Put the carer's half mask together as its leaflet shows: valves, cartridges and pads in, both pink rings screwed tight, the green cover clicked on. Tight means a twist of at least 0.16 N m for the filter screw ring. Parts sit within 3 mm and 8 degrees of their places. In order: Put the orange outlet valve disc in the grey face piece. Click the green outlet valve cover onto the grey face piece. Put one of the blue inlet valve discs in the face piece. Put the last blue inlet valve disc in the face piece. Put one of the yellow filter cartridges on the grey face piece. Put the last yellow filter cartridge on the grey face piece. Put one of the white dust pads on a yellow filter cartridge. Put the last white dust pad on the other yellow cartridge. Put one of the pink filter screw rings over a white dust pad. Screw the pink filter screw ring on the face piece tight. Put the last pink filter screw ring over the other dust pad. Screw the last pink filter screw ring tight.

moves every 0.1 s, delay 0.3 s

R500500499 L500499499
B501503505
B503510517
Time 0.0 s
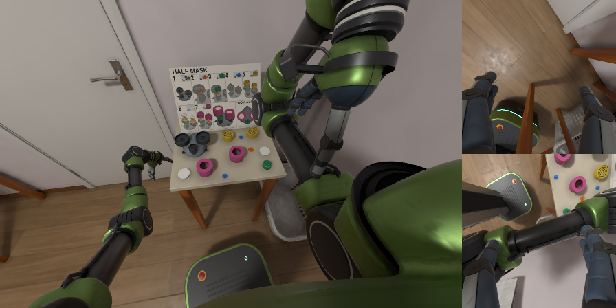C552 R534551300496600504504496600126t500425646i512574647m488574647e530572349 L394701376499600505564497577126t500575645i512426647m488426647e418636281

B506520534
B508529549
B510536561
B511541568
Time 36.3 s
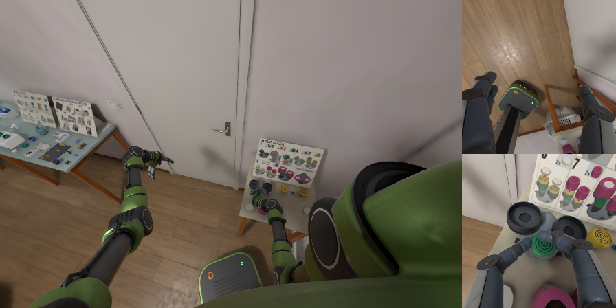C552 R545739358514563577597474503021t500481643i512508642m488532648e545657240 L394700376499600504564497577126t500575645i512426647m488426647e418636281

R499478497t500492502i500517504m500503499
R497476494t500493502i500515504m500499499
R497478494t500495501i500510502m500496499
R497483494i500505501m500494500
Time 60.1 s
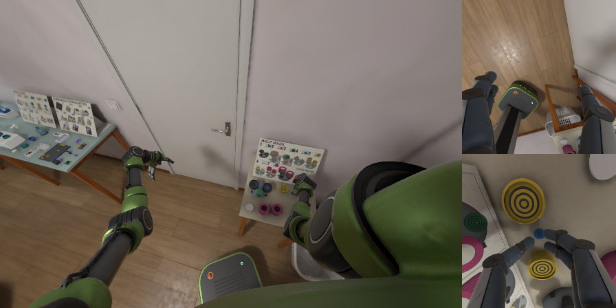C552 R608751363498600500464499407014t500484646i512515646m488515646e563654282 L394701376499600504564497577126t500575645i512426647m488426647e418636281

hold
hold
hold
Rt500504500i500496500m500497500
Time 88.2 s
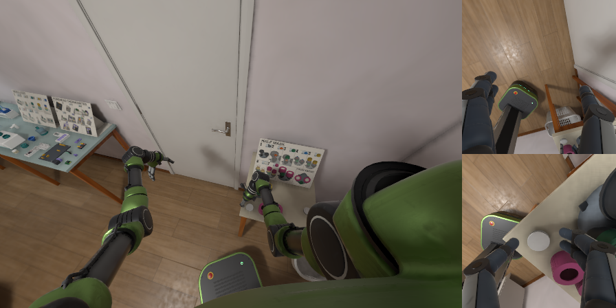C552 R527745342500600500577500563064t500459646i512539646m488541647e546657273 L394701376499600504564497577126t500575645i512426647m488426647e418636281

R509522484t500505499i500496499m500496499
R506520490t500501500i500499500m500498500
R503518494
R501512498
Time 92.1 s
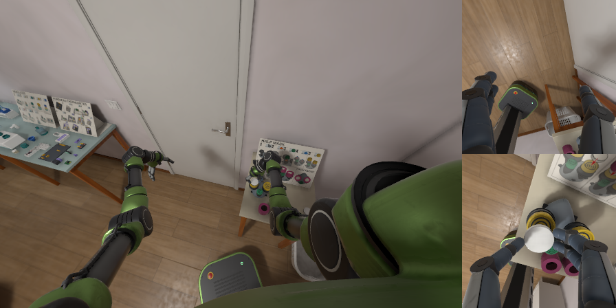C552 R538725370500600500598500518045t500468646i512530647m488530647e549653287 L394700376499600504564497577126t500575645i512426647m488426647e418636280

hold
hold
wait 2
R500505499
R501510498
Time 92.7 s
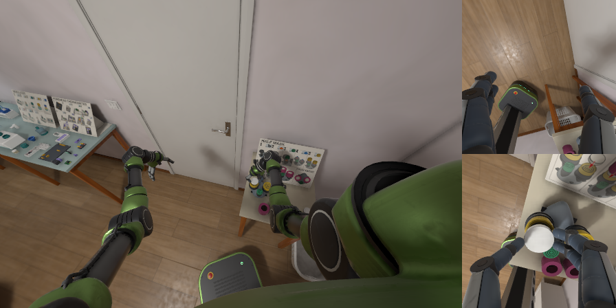C552 R539726371500600500599500516045t500468646i512530647m488530647e550653289 L394700376499600504564497577126t500575645i512426647m488426647e418636280

R501512499
R501511499
R500509499
R500508499
R500506499
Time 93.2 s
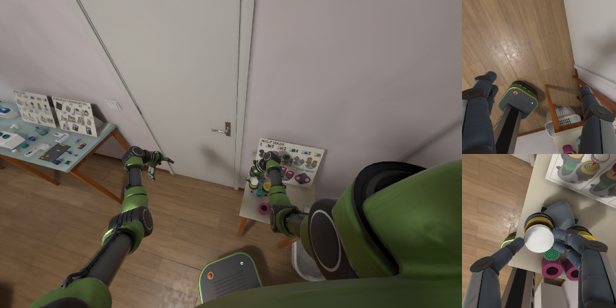C552 R539729371500600500599500516045t500468646i512530647m488530647e550653289 L394700376499600504564497577126t500575645i512426647m488426647e418636280

hold
hold
hold
hold
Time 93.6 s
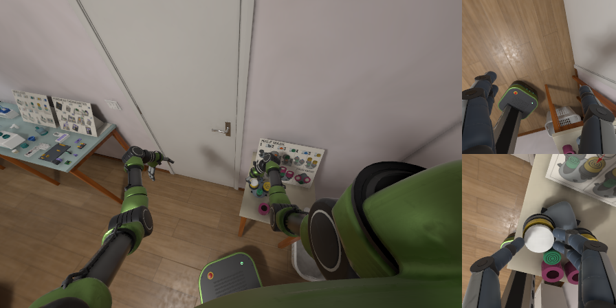C552 R539732371500600500599500516045t500468646i512530647m488530647e550652290 L394700376499600504564497577126t500575645i512426647m488426647e418636280

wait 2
Rt500501500m500499500
R500500499t500499500i500499500m500499500
Rt500498500i500502500m500502500
R500498499t500497500i500503500m500503500
R500488499t500496500i500505500m500505500
R503479497501501500500t500496500i500505500m500506500
R515474491505505498500
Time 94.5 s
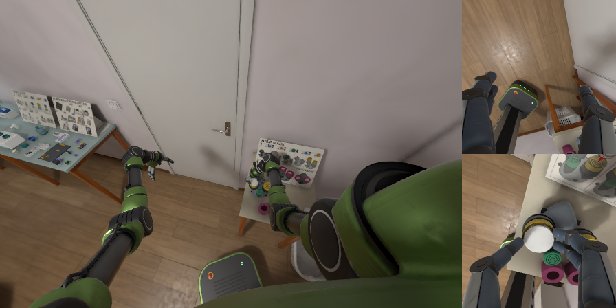C552 R539732371500600500599500516047t500467646i512530647m488530647e550652291 L394700376499600504564497577126t500575645i512426647m488426647e418636280

R530477481510509495500
R545488473514513493500m500501500
R554498467517515492500
R559506465519516491500
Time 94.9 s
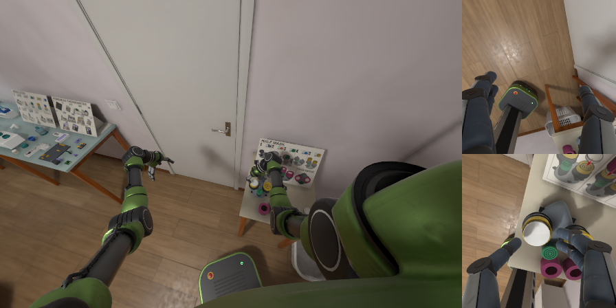C552 R541727370501600503599498514056t500463646i512535647m488536647e550653287 L394701376499600504564497577126t500575645i512426647m488426647e418636280

R560511464520517490500
R560512465520517490500
R561513465520518490500
R561514465520518489500
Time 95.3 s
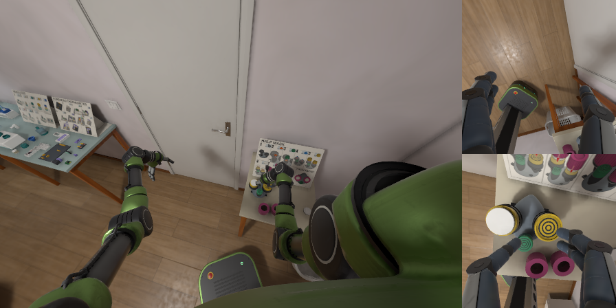C552 R557726361511597520599490497056t500463646i512536647m488536647e550658269 L394700376499600505564497577126t500575645i512426647m488426647e418636281

R561514464520518489500
R561514464520518489500
R561514464520518489500
R561515465520518489500
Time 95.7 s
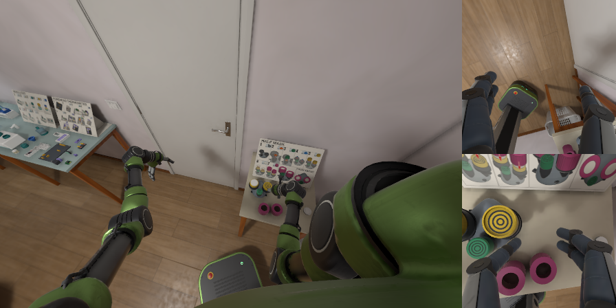C552 R579730350528588538594482473056t500463646i512536647m488536647e543658248 L394701376499600504564497577126t500575645i512426647m488426647e418636281

R560515465519518490500
R560516466519517490500
R558516467518517490500
R554517470517516491500
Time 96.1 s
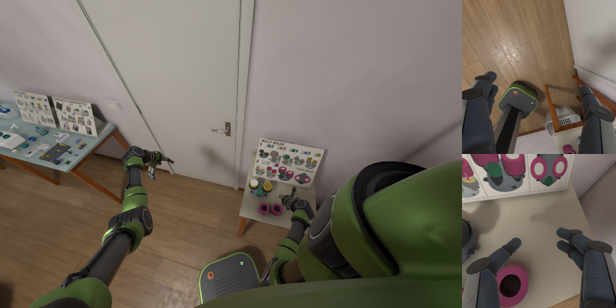C552 R598734340544575548585481452056t500463646i512536647m488536647e535657244 L394700376499600505564497577126t500575645i512426647m488426647e418636281

R547517474515514492500
R534517481511510494500
R520515488506507496500
R509511494
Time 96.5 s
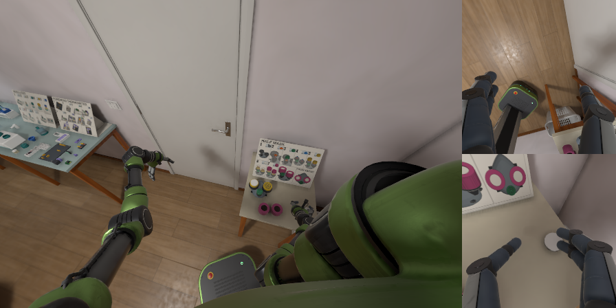C552 R613738332558563552576483437056t500463646i512536647m488536647e534657247 L394701376499600505564497577126t500575645i512426647m488426647e418636281

hold
hold
hold
hold
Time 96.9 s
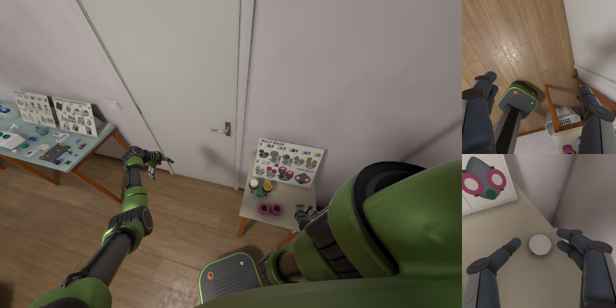C552 R620743328564556552570485430056t500463646i512536647m488536647e536658251 L394700376499600504564497577126t500575645i512426647m488426647e417636281

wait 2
R506508503
R511516506501499500500
R513523507
R511525506
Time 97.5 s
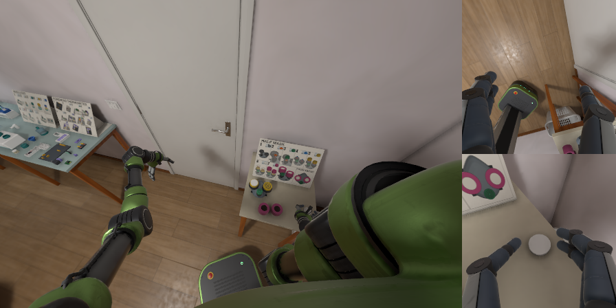C552 R620743328564556552570485430056t500463646i512536647m488536647e537658251 L394700376499600504564497577126t500575645i512426647m488426647e418636281

R507523503
R503519501
R501512499
hold
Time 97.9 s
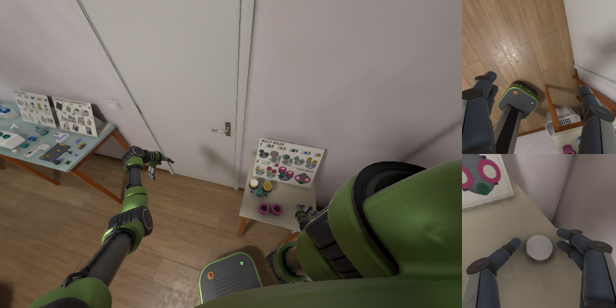C552 R623750330564556553570485430056t500463646i512536647m488536647e544658255 L394700376499600504564497577126t500575645i512426647m488426647e418636281

hold
hold
hold
Rt500504500i500496500m500496500
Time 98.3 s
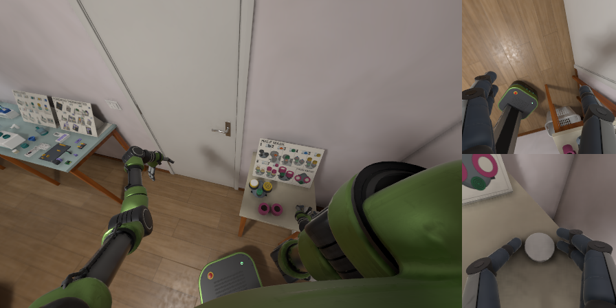C552 R624753331564555553570486430056t500463646i512536647m488536647e549658258 L394701376499600505564497577126t500575645i512426647m488426647e418636281

Rt500505500i500495500m500495500
Ri500495500m500495500
Rt500505500i500495500m500495500
R500503498t500505500i500495500m500494500
Rt500505500i500495500
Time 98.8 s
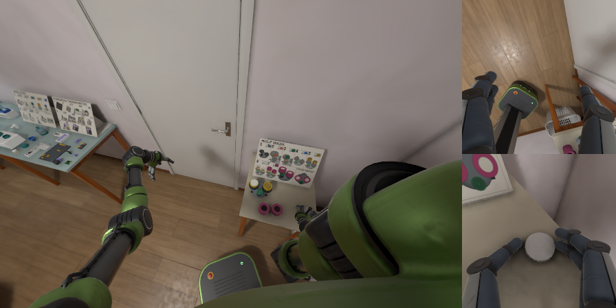C552 R624753331564555554570486430051t500464646i512532647m488532647e549658258 L394701376499600504564497577126t500575645i512426647m488426647e418636281

Rt500505500i500497500
Rt500501500i500499500m500498500
Rm500498499
hold
R499501499
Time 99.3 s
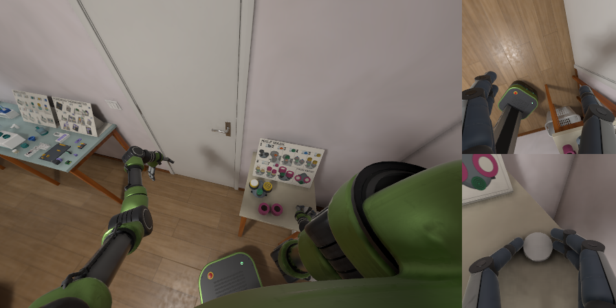C552 R624753331564555554570486430044t500466646i512526647m488529647e549658258 L394701376499600505564497577126t500575645i512426647m488426647e418636281

R495493501499498500500
R488484505499495499500
R474475513499489499500
R460472520499484499500i500501500m500499500
R450471524500480500500t500502499
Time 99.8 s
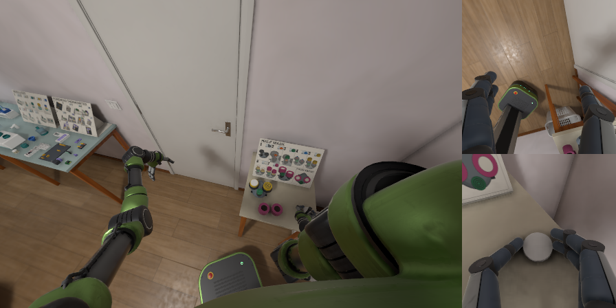C552 R624753330564556553571486431044t500466646i512526647m488529647e548658258 L394701376499600504564497577126t500575645i512426647m488426647e418636281

R445472527500478500500
R443473529500477500500
R443474530500477500500t500501500
R442474530501476500500
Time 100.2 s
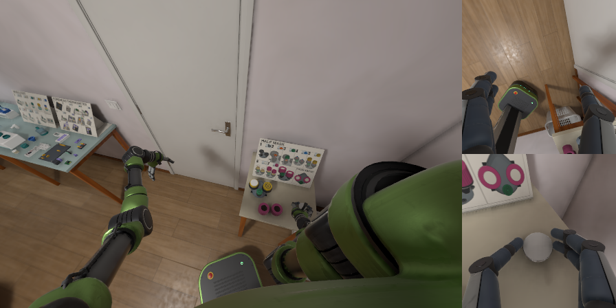C552 R611744337554556563581485443045t500466645i512527647m488529647e539658251 L394700376499600504564497577126t500575645i512426647m488426647e418636281

R443474530501476500500
R442474530501476500500
R443474530500476501500
R444475529500476501500
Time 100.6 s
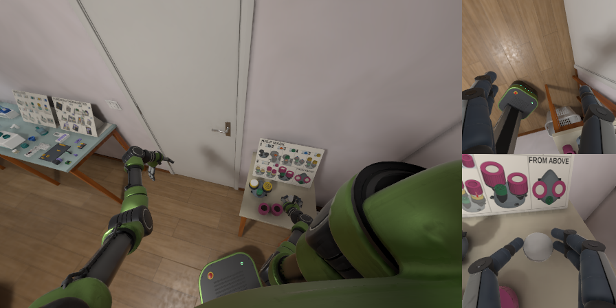C552 R595737346540556573591484462045t500466645i512527647m488529647e537657248 L394700376499600504564497577126t500575645i512426647m488426647e418636281

R446476529500477501500
R451480527501479500500
R457485524501482500500
R469494516501487500500
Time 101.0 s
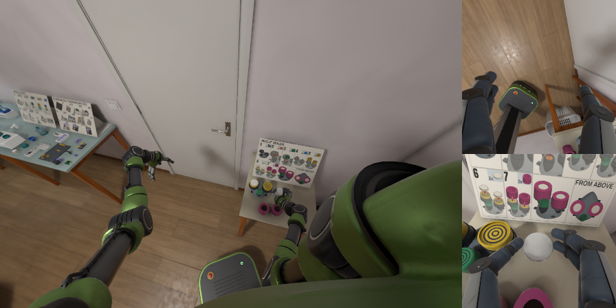C552 R577730356520556580598484486045t500466645i512527647m488529647e539657245 L394700376499600504564497577126t500575645i512426647m488426647e418636281

R482502509
R492505503500496501500
hold
hold
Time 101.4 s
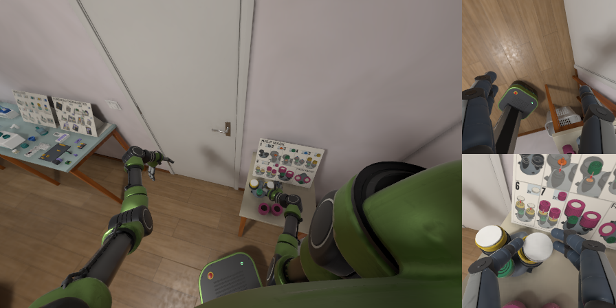C552 R563725364504556583599484506045t500466645i512527647m488529647e542658247 L394700376499600504564497577126t500575645i512426647m488426647e418636281

hold
hold
hold
hold
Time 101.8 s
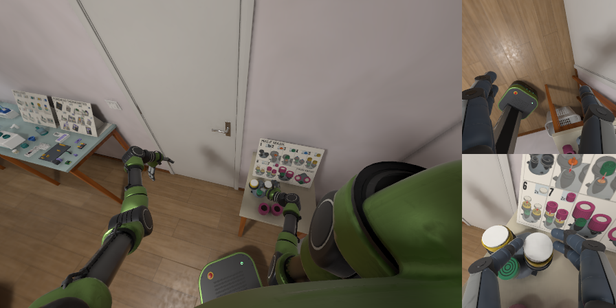C552 R561726365501556583598485509045t500466645i512527647m488529647e543658248 L394701376499600504564497577126t500575645i512426647m488426647e418636281

R501503501
R501505502m500498500
R502507502
R501508502
R501508501
R500508500
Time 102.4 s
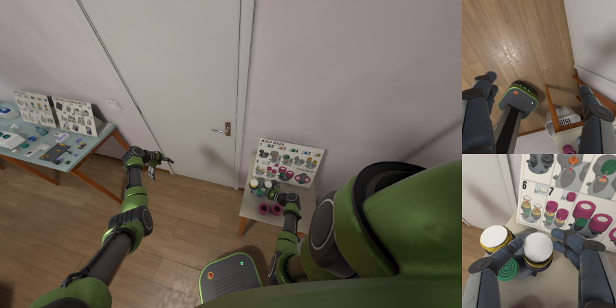C552 R561727366501556583598485509045t500466645i512527647m488529647e543658249 L394700376499600504564497577126t500575645i512426647m488426647e418636281

R500508499
R500507499
R500506499
hold
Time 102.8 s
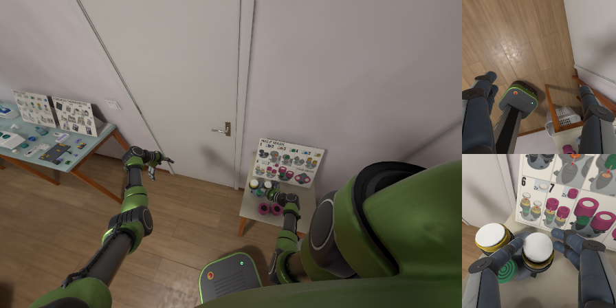C552 R561730366501556583598485509045t500466645i512527647m488529647e544658251 L394700376499600504564497577126t500575645i512426647m488426647e418636281

hold
hold
hold
hold
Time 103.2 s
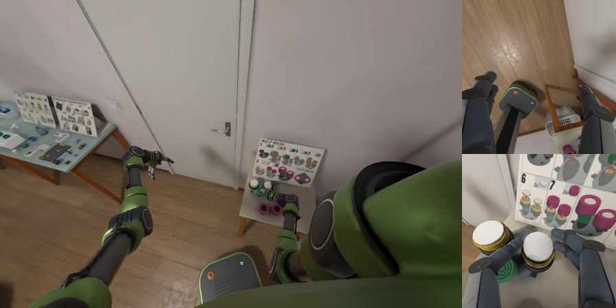C552 R561731366501556583598485509045t500466645i512527647m488529647e545658252 L394700376499600504564497577126t500575645i512426647m488426647e418636281

hold
R501499498
R501498497
hold
R501499497
R501500498
hold
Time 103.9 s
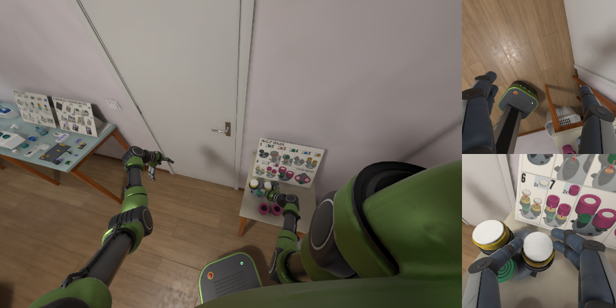C552 R561731366501556583598485509045t500466645i512527647m488529647e545658252 L394701376499600504564497577126t500575645i512426647m488426647e418636281

hold
hold
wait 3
R500498500
R499498501
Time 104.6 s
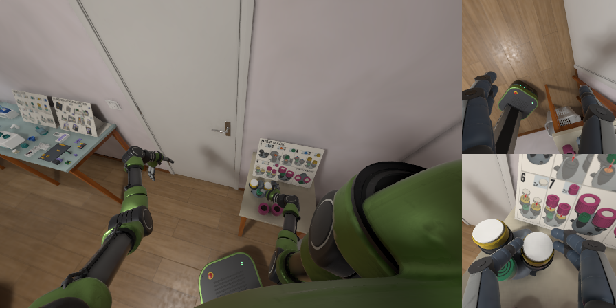C552 R561732365501556583598485509045t500466645i512527647m488529647e544658251 L394701376499600504564497577126t500575645i512426647m488426647e418636281

hold
R499500501
hold
hold
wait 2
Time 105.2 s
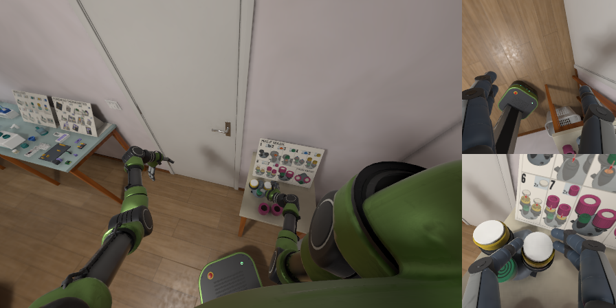C552 R561731366501556583598485509045t500466645i512527647m488529647e545658252 L394700376499600504564497577126t500575645i512426647m488426647e418636281

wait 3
R501499498
R502498497
R502499497
R501500497
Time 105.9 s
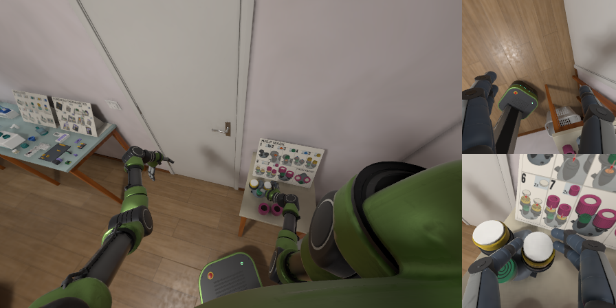C552 R561731366501556583598485509045t500466645i512527647m488529647e545658252 L394701376499600504564497577126t500575645i512426647m488426647e418636281

hold
hold
hold
hold
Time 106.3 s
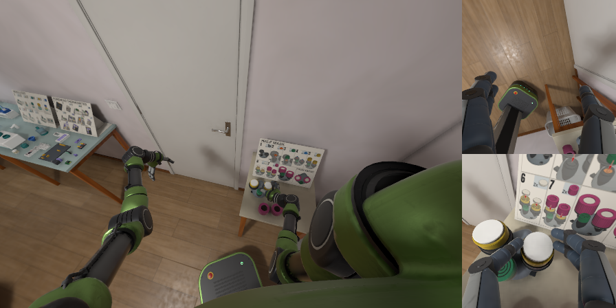C552 R561731365501556583598485509045t500466645i512527647m488529647e544658251 L394700376499600504564497577126t500575645i512426647m488426647e418636281

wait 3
R500497500
R500496501
hold
R500497500
hold
hold
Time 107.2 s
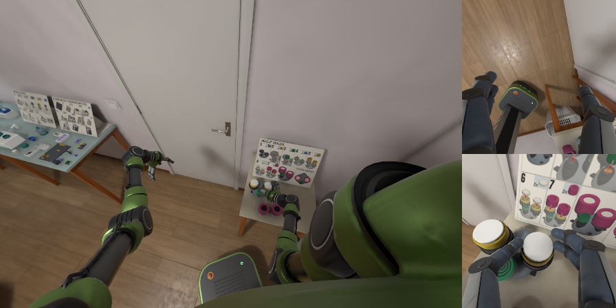C552 R561731365501556583598485509045t500466645i512527647m488529647e544658251 L394700376499600504564497577126t500575645i512426647m488426647e418636281

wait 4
R499500500
R499501500
hold
R500502499
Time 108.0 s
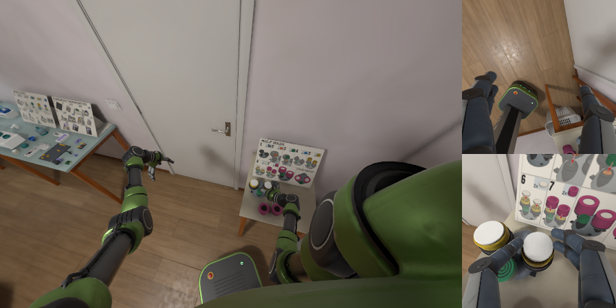C552 R561731366501556583598485509045t500466645i512527647m488529647e544658251 L394700376499600504564497577126t500575645i512426647m488426647e418636281

R500502499
hold
hold
hold
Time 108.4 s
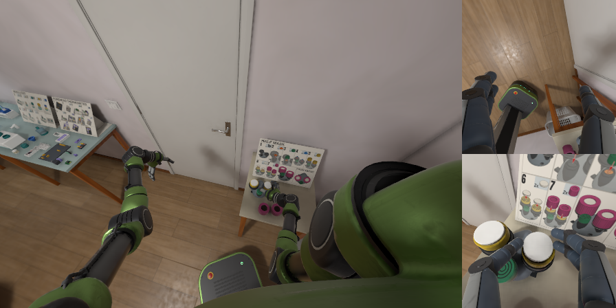C552 R561731366501556583598485509045t500466645i512527647m488529647e545658251 L394700376499600504564497577126t500575645i512426647m488426647e418636281

Rm500498499
hold
hold
hold
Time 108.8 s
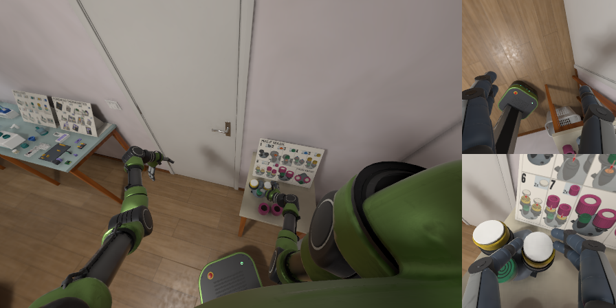C552 R561731366501556583598485509045t500466645i512527647m488530647e545658252 L394700376499600504564497577126t500575645i512426647m488426647e418636281

R501499499
R502498498
R502499498
R501500498
hold
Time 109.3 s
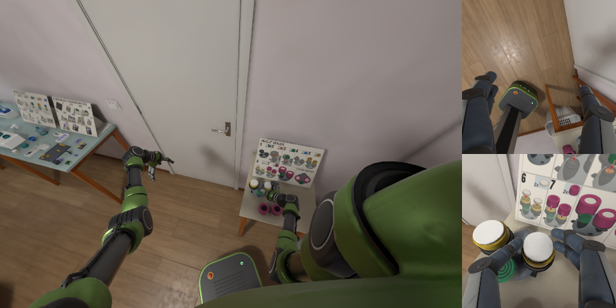C552 R561731366501556583598485509045t500466645i512527647m488530646e545658252 L394701376499600504564497577126t500575645i512426647m488426647e418636281

R500501499
hold
hold
hold
hold
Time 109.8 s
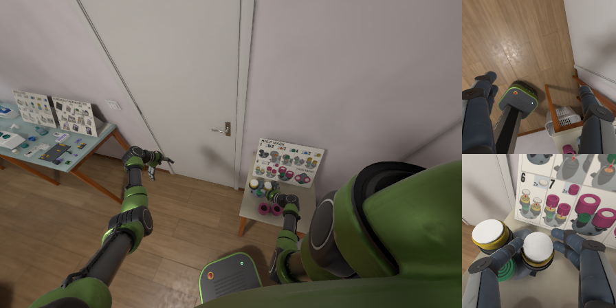C552 R561732366501556583598485509045t500466645i512527647m488529646e545658252 L394700376499600504564497577126t500575645i512426647m488426647e418636281

hold
Rt500501500m500499500
Rt500499500m500499500
Rt500498500i500502500m500502500
R500498499t500497500i500503500m500503500
R500492498t500497500i500503500m500503500
R500485497
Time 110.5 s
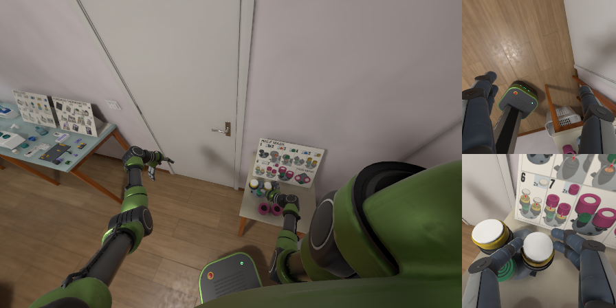C552 R561732366501556583598485509046t500466645i512528647m488530647e545658252 L394701376499600504564497577126t500575645i512426647m488426647e418636281

R500478495t500501500i500505500m500502500
R500475492i500504500
R499478492
R499483493
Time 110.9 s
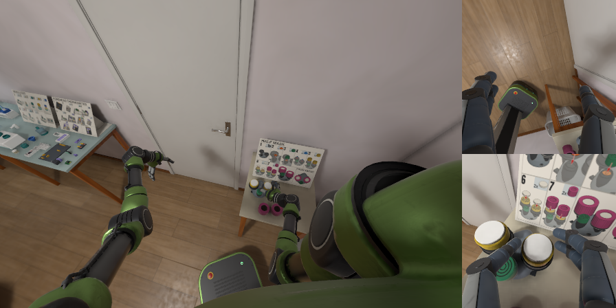C552 R561729365501556583598485509051t500463645i512530647m488532647e544658251 L394700376499600504564497577126t500575645i512426647m488426647e418636281

hold
R500495497
hold
hold
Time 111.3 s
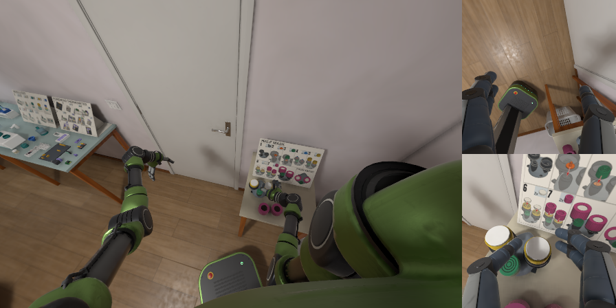C552 R561723363501556583598485509052t500465645i512534647m488533646e542658247 L394700376499600504564497577126t500575645i512426647m488426647e418636281

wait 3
R499501494496497498500t500492500i500509500m500509500
R497504489491494495500t500488500i500513500m500513500
R494508480483490492500i500511500
R492511474477487489500
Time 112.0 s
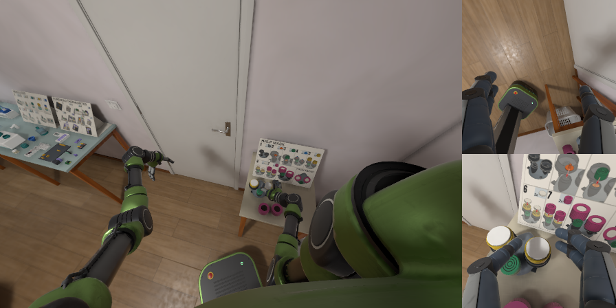C552 R561722363501556583598485509052t500465645i512534647m488534646e542658246 L394700376499600504564497577126t500575645i512426647m488426647e418636281

R492513469473486487500
R492514467471485486500
R492515466470484486500
R491515466469484486500
